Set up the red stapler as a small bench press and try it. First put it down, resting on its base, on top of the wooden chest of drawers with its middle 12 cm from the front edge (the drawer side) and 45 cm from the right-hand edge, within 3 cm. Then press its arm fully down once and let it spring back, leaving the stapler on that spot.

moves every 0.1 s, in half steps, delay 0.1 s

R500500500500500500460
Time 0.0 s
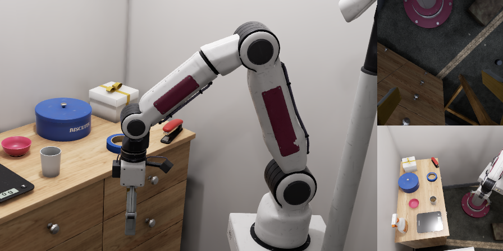C524 R476708570500600500507500400144

R504492522501496501460
R509478556504488504460
R516464595507480504500
R520454621512476505460
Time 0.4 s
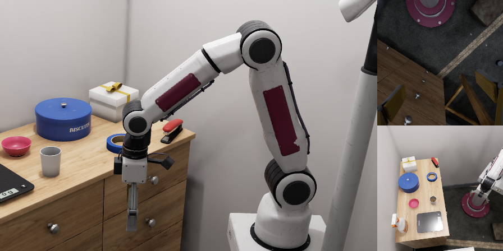C524 R476707575499600501510501401113

R521450635514474502476
R523450639517472502500
R523454642521472500500
R524458643524472497500
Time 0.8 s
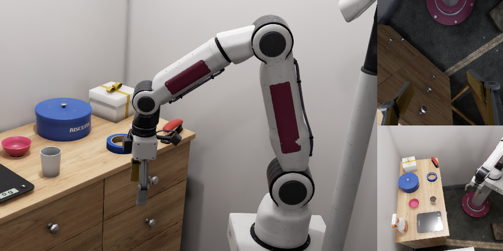C524 R479699596496600507525508403092

R525462646525474496500
R526466647525474493500
R525472649526474492500
R525476649526474489500
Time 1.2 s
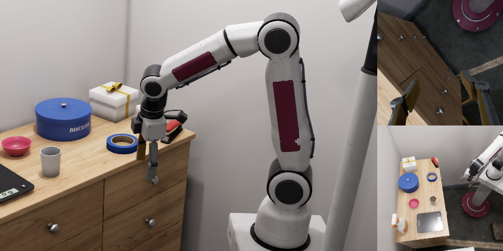C524 R483693619496598518539519410079

R523482650528474487500
R525488652528476484500
R525494652526476480500
R526500650524476479500
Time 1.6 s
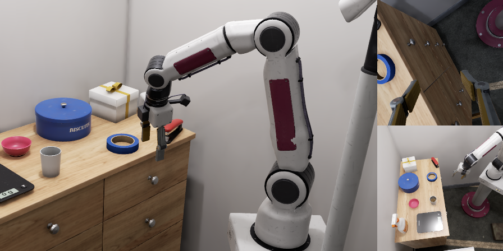C524 R487690643499595531553527419079

R526502650521474476500
R526506650520474478500
R526508650516474477500
R526510650516474477500
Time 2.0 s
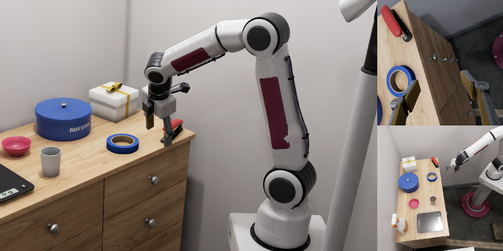C524 R491690667505591541567528431079

R525510652513474474500
R525510649511474475500
R523512650507474474500
R525512649506472476500
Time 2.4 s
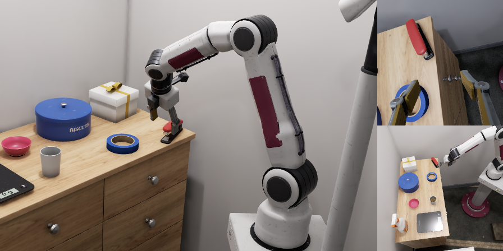C524 R495692691511587548579521443079

R525512649504472474500
R526510645503472476500
R522510633500474479500
R519510619498478482500
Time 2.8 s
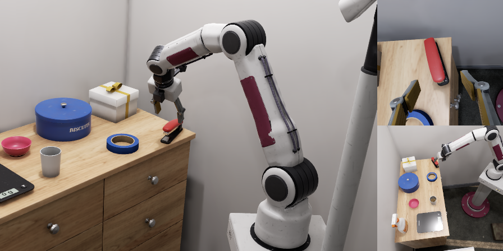C524 R498694714515585550589510456079

R513508587496482486500
R507504552
R503502521
hold
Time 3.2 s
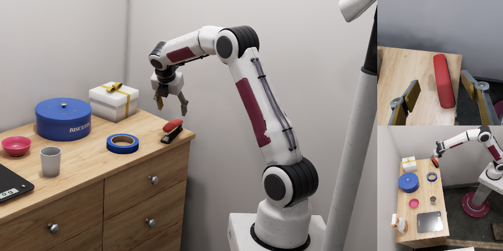C524 R501695728517585550593503464079

hold
hold
hold
R499504501501500499480
R502526507
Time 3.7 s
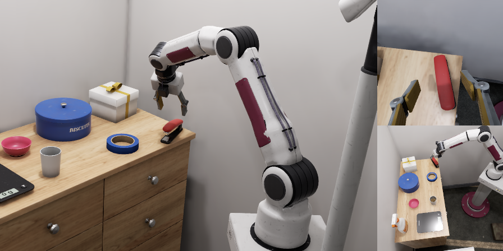C524 R500695728517585550593503464079

R505554512499500499500
R508576518496502499500
R509586519
R509582519496500499500
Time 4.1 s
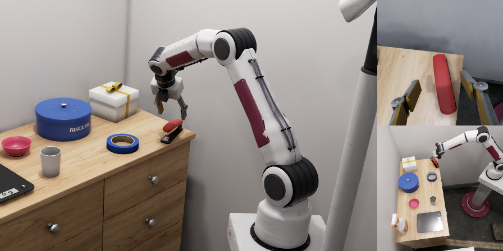C524 R501701730518585550593502464068

R509574517
R506562514499500499500
R503548511
R502532507
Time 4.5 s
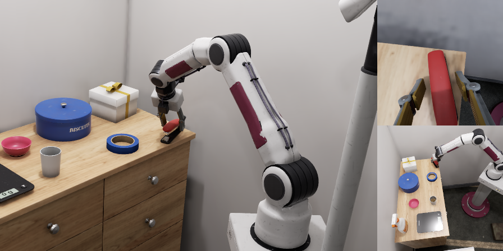C524 R502714732518586548593500464059

R502516504
hold
R500500500500500500460
R500500500500500500460
